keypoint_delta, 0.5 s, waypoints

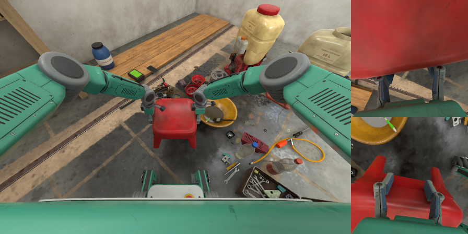R 140 687 439, 1 100 0, 0 0 -100, 70. L -152 688 439, -1 100 -1, 0 -1 -100, 70. Base. Head 0 57. Camera 1006, 0 84 54, 100 0 0

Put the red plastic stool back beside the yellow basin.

R490588445496501494496500503 L503588443503500500502499500 B501500500
